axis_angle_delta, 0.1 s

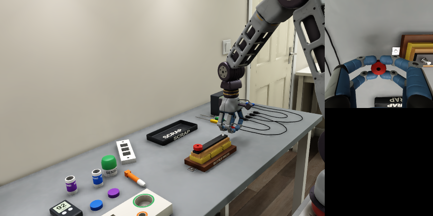R 736 -131 43, 0 0 -100, -2 100 0, 5, tips 19 -12 128, 18 10 129, -18 9 128, -18 -10 129. Base. Camera 189 740 483, 70 -64 -30, -69 -72 -7

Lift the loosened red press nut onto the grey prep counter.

position: 0.0 0.0 -3.4; rotation: 0.01 0.00 -1.00 7.8; gripper: 0.0; thumb: 0.0 0.1 -0.1; index: 0.0 -0.4 -0.2; middle: 0.0 -0.3 -0.1; ring: 0.0 0.4 -0.2
base: 0.0 0.0 0.0
